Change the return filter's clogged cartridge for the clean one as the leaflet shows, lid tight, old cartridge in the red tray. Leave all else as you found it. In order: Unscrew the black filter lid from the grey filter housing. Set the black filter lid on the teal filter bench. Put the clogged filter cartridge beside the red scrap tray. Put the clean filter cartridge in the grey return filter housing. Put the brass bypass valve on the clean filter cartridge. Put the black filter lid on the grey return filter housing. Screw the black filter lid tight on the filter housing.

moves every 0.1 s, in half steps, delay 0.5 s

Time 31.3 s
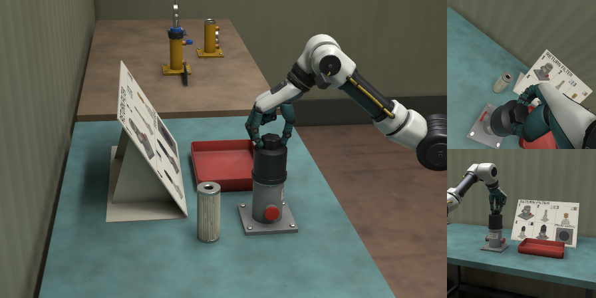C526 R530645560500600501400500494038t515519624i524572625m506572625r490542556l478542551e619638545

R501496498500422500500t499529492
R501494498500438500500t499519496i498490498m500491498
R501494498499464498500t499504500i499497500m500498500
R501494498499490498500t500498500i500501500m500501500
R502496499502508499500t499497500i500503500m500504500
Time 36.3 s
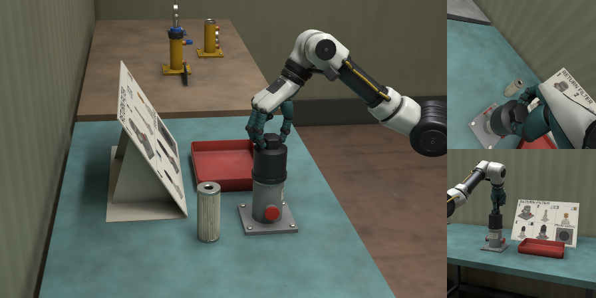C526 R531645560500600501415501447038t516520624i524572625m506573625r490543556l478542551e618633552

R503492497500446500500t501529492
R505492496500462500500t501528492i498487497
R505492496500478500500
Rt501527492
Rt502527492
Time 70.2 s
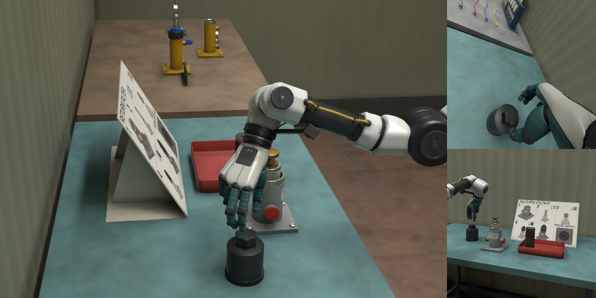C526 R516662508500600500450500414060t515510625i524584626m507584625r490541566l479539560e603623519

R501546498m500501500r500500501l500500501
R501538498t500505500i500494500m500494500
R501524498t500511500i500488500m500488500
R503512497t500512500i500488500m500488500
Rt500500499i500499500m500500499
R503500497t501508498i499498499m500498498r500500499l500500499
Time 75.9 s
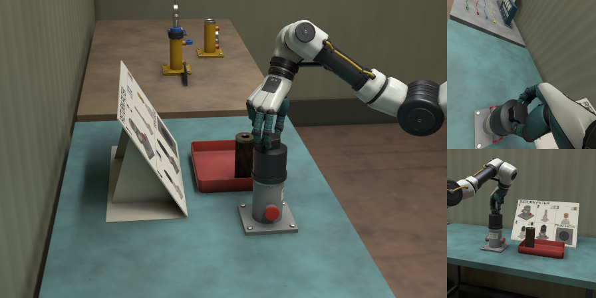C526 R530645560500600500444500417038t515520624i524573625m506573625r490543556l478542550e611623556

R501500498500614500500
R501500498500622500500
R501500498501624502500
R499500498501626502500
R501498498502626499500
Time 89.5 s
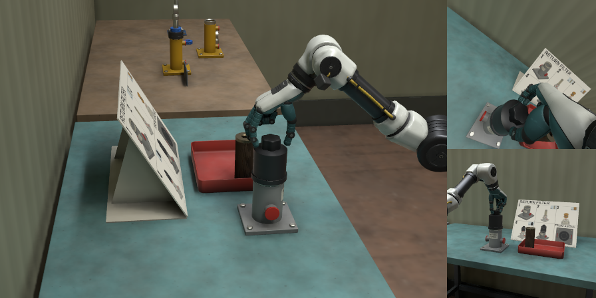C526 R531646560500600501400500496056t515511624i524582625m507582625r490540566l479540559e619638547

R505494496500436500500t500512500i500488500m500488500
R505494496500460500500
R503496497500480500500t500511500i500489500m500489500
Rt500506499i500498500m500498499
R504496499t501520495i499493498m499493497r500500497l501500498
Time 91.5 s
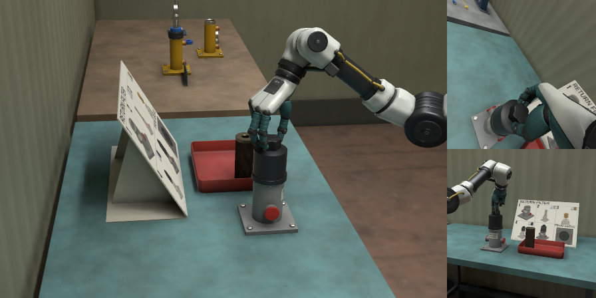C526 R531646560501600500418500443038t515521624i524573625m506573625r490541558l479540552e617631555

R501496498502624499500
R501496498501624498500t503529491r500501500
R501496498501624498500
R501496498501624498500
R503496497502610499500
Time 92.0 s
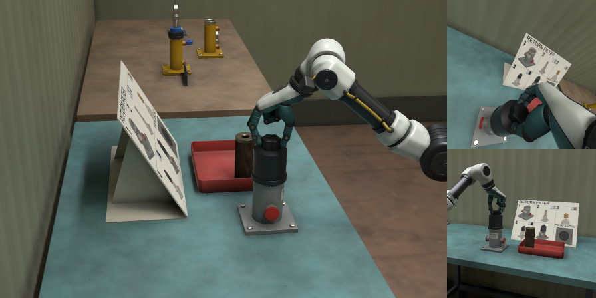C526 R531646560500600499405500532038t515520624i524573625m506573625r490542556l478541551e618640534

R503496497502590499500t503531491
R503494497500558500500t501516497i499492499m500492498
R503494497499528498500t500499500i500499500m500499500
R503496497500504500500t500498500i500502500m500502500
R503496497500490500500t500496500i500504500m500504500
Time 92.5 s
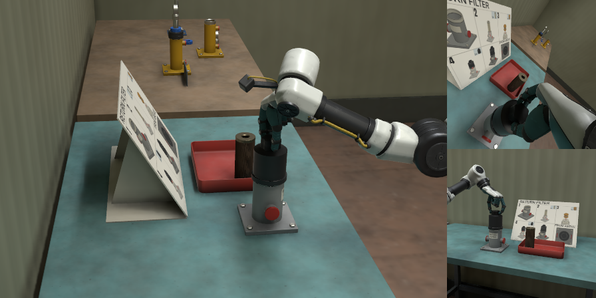C526 R530646560500600499488501599038t515520624i524572625m506573625r490543556l478541551e606628522

R503496497500468500500t501491500i500510500m500509500r500499502l500499501
R501496498500440500500t501493500r500500504l501497503
R501498498500414500500t501497500i500504500m500504500r500499503l501498505
R503498497500394500500r500498506
R504496499500382500500t500501500l500500502
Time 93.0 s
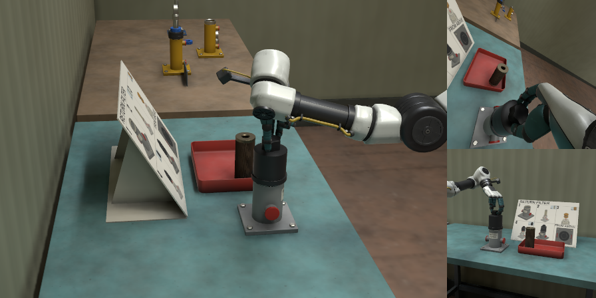C526 R530646560500600500532500595042t514517624i524574625m506574626r490543556l478541551e599617522

R504496499502376499500r500499505l500500502
R502496499500374500500r500500502
R501496498500376500500r500500502l501500502
R501496498500374500500
R501496498501376502500l500500502
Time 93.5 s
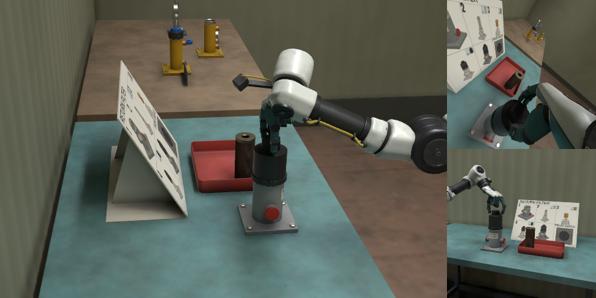C526 R530646560500600499489501599057t515511624i524583625m506582626r490542560l479539555e608630522

R501496498498374501500
R503496497498374499500l500500501
R504494499498376499500
R502496499498376499500
R502494499496386499500
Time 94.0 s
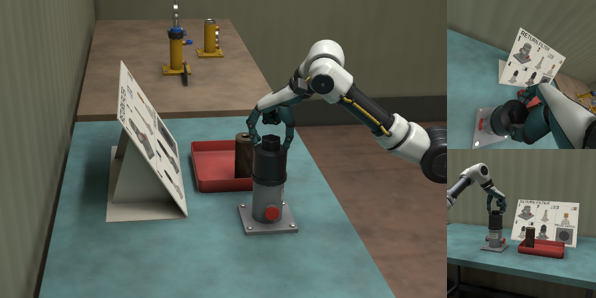C526 R531646560501600500409501542056t515511624i524582626m506582626r490540566l479539558e618640536

R501494498496402501500
R503494497498416501500
R503496497500428500500t500510500i500491500m500490500
R503494497500452500500t500512500i500488500m500488500
R505494496500474500500t500511500i500488500m500488500
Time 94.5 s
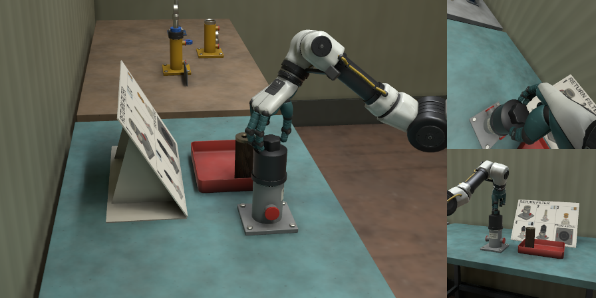C526 R531646560500600502424501435056t515511624i524582626m506582626r490540566l478539559e615630555

R505496496500490500500t500506499i499498499m500497499
R506496498t501520495i499493498m500492496r500500497l500501498
Rt503533490i498487496m499487494l501500497
Rt503534489i498484496m499484494r500500497l501501497
R503494497500502500500t503535488i498482495m500482493r500500497l501501498
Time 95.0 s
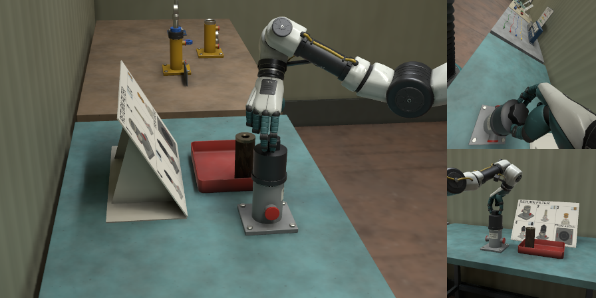C526 R530646560500600500481500402041t515518625i524575626m506574626r490540566l478539559e603610553

R503494497500520500500m500482494r500500497l501501498
R501496498502542499500r500500497l500500498
R503496497502568501500i498482496r500500497l500500498
R503496497501586502500t504533489i498483496l500500498
R503496497499600502500t503532489i498484496m500483494r500501497l500501498
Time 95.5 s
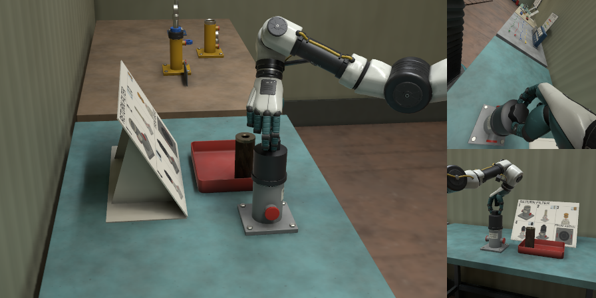C526 R530646560500600500485500401038t515521624i523573625m506573625r490540563l479539557e602609553

R501496498500612500500t504530491m500484495l500501498
R501496496500620500500t503529491i498485497
R501496496500624500500r500501499l500501499
R501496498500624500500t503528492m499485495
R501496498500626500500i499486497r499502499
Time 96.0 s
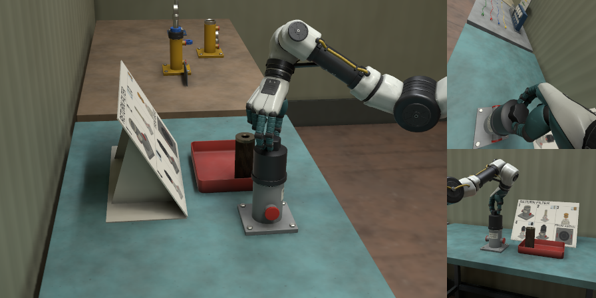C526 R531646560500600501448501415037t514521624i524573625m506573625r490540559l479540553e610622556

R501496498502626499500t503527492m500486495
R501496498502626499500
R501496498501624498500
R501496498501624498500
R501496498501624498500
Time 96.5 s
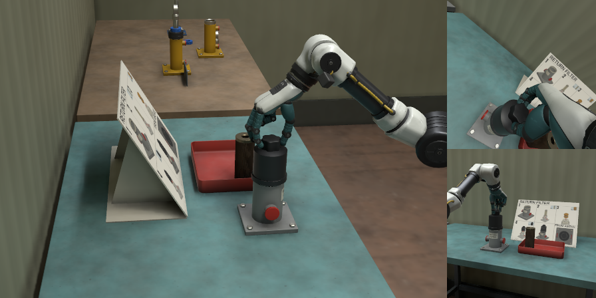C526 R531646560500600500401500485038t514521624i524573625m506573625r490541557l478542551e620639546

R501496498501624498500
R501496498501616498500
R503494497501596498500
R503494497501568498500t503518496i498492498m499491497
R503494497499536498500t501504500i500498500m500498500
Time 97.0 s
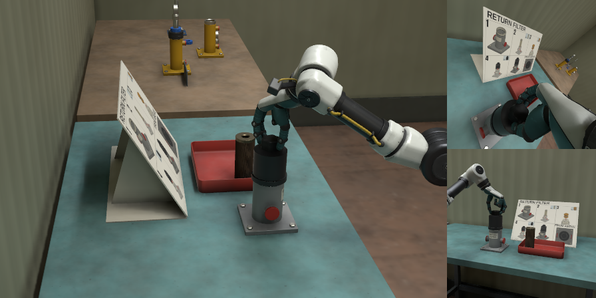C526 R531646560499600499445501583038t515520624i525573625m507573625r490543556l478542551e613636525

R503494497499510498500t500498500i500501500m500501500
R503494497500492500500t500497500i500503500m501503500
R503496497500476500500t501494500i500506500m500506500r500500501l500500501
R503496497500450500500t501491500i500509500m500510500r500500503l501498503
R503498497499422498500t501495500i499506500m500506500r500499503l501497504
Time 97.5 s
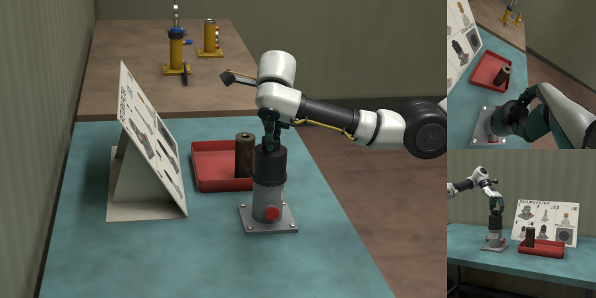C526 R530646560499600500527500596038t514520624i524572625m506573625r490543556l478542551e600619522

R501498498500398500500m500502500r500498506l500499504
R502498499500386500500t500501500r500499504l500500503
R504496499500378500500r500500504l500500503
R504496499500374500500r500500502
R501496498501374502500r500500502
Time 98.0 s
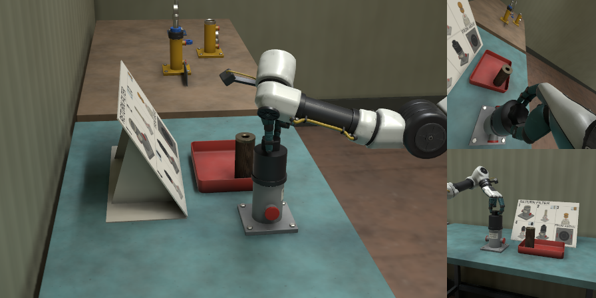C526 R530646560500600500522500598049t514514624i525578626m507578626r490543557l478542552e602622521

R501496498501374502500r500500502l501500501
R501496498500376500500l501500501
R501496498500376500500r500499501
R501496498498374501500l500499501
R503496497498376499500
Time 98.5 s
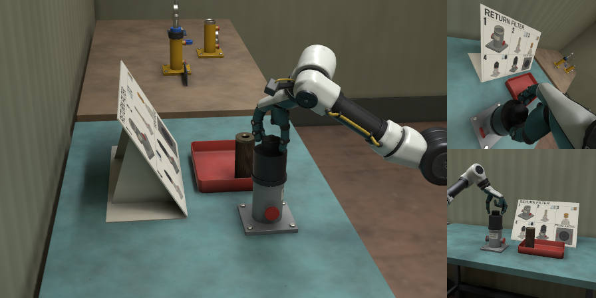C526 R531646560501600499439501579056t515511624i524582626m507582626r490541563l478540557e614638527

R504496499498376499500
R502494499498380499500
R502494499496394499500
R501494498498410499500
R503496497498424501500t500506500i500494500m500494500
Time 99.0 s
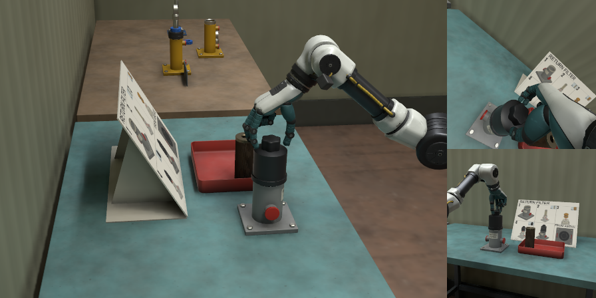C526 R530646560500600501403500477056t515511624i523582626m507582626r490540566l479539559e619637549

R505494496500446500500t500512500i500488500m500488500
R505494496500468500500t500512500i500488500m500487500
R505494496500486500500t500505500i500494500m500494500
Rt501507498i500497499m500498498
Rt502521495i499491498m499492496r500501498l501501498
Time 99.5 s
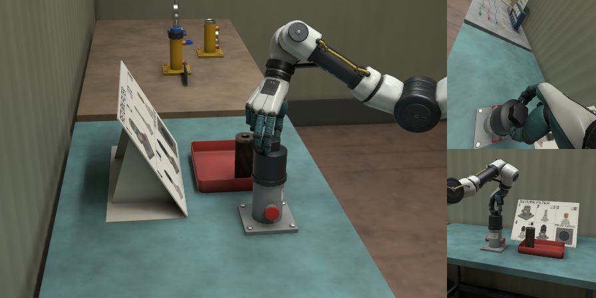C526 R530646560500600500459500409056t515511624i523582626m507582626r490540566l478539560e607618555

R504496499t503533490i498485496m499485494r500500497
Rt503535489i498483495m499483494r500500497l501501497
Rt503535489i498481495m500482494r500500497
R503494497501512502500r500500497l500500498
R503496497502534499500r500500497l500500498
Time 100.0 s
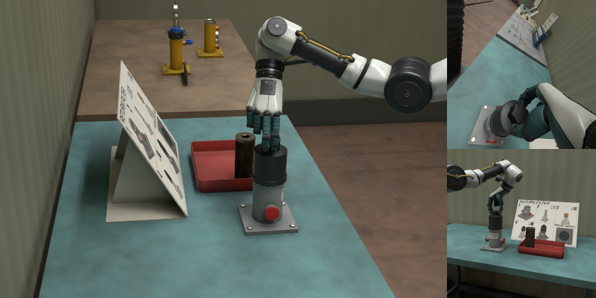C526 R530646560500600500485500401041t515518625i524573626m507573626r490540566l478539560e602608553

R504496499500558500500t504536488r500500497l500500498
R504496499500580500500
R504496499501592502500r500501497l500501498
R503496497501598502500
R501496498500602500500
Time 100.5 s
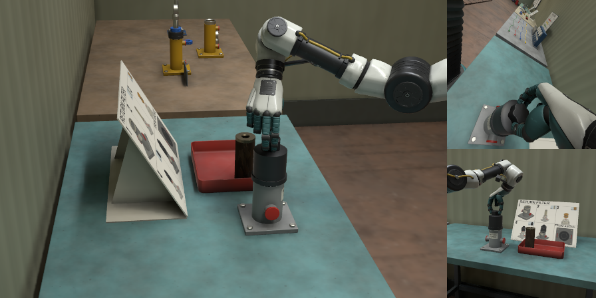C526 R530646560500600500485500401038t515520624i524573625m506572625r490540562l479540556e602610553

R501496498500602500500r500501499l500501498
R501496498500602500500
R503496497500602500500
R503496497500602500500t506535488r500501499
R501496498502600499500
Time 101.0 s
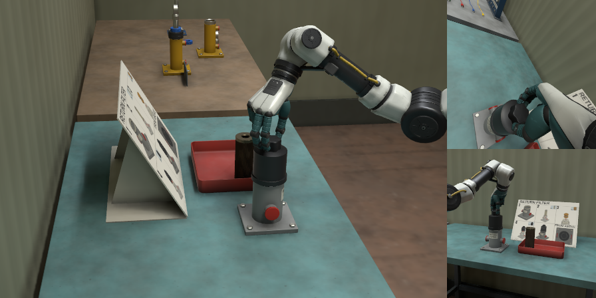C526 R531646560500600500434500425038t513520624i524572625m507573625r490541558l478541553e615629556

R501496498502600499500
R503496497502600499500
R503496497502602499500
R501496498501602498500
R501496498501602498500
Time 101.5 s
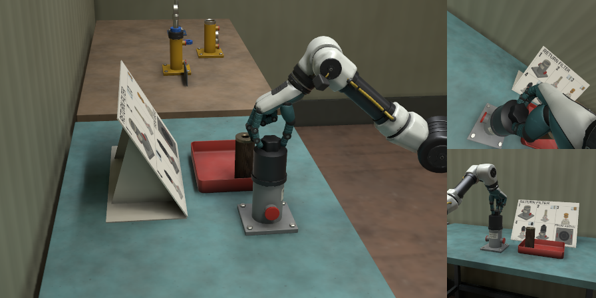C526 R531646560500600499400500500038t513520624i524573625m507573625r490542557l478542551e620640543

R501496498502602499500
R501496498500600500500
R501496498500600500500
R503496497500596500500
R503496497502582499500
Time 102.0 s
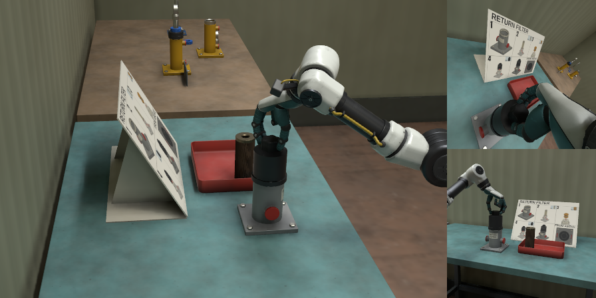C526 R531646560500600499440500580038t515520624i524573625m507573625r490543556l478542551e614637525

R506496498500560500500t511535488i497482495m498481493
R506494498500532500500
Rt517535488m498480493
R505494496500492500500
Rt520535488
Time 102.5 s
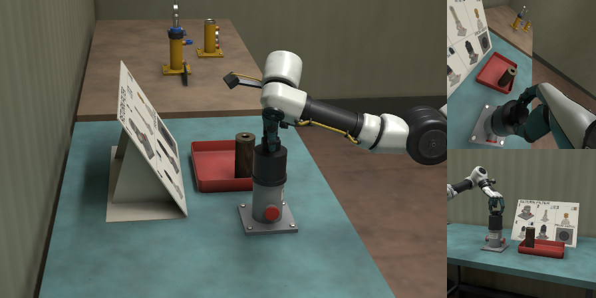C526 R530646560500600500517500599037t510521624i525572625m507573625r490543556l478542551e602622521

hold
Rt519536488
hold
Rt511519496i497491498m499490497
Rt499500500i500499500m500499500
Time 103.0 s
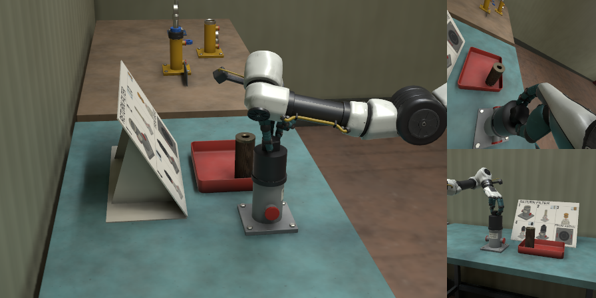C526 R530646560500600501540499592036t506521623i525570625m507574625r490543556l478542551e598614522

R503494497t500498500i500502500m500502500
R503494497t501496500i500504500m500504500
R503494497t503490500i499510500m500510500r500499502l500499501
Rt506487500i499514500m499512500r500497503l501497503
Rt505492501i499510500m499507500r500498506l501498505
Rt504498500i499504499r500499504
